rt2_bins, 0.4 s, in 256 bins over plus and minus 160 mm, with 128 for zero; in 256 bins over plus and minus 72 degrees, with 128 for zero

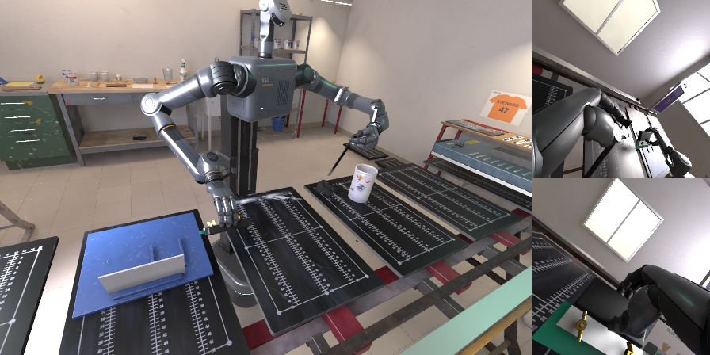R 377 -432 116, 46 -16 -87, 83 -28 49, 46, tips 16 15 124, 26 77 125, 6 78 125, -15 78 121. L 485 92 316, -47 -87 -16, -88 44 19, 0, tips 17 -39 124, 24 -54 124, 6 -52 125, -14 -43 56. Base. Camera 884 -807 648, -60 63 -50, 69 72 8

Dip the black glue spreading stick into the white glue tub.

0 172 191 126 127 127 128 172 128 128 128 128 128 128 128 128 128 128 128 128 168 173 172 134 123 132 254 128 128 128 128 128 128 128 128 128 128 128 128 128 128 128
